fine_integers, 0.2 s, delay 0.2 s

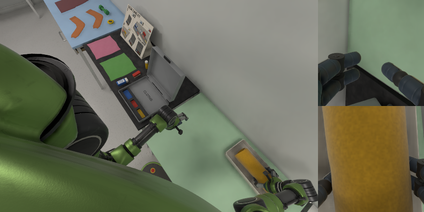R 412 -484 51, 47 10 -88, 81 -45 38, 72, tips 0 -45 145, 12 45 147, -12 43 147. L 452 64 179, 64 -38 -67, -61 28 -74, 26, tips 0 22 146, 12 -21 146, -12 -21 146. Base. Camera 89 29 1005, 41 22 -88, 48 -88 0
41233,-48444,5124,24473,15409,6938,7168,0,-4487,14523,1152,4455,14652,-1152,4326,14656,45201,6410,17881,-13458,21935,-10154,2576,0,2191,14579,1151,-2076,14616,-1151,-2115,14615,0,0,0

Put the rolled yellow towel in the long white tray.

41231,-48450,5170,24476,15405,6951,10716,0,-6477,14554,1151,6365,14689,-1151,6431,14691,45212,6407,17877,-13461,21934,-10159,2586,0,2242,14576,1151,-2067,14603,-1152,-2106,14620,7,6,0
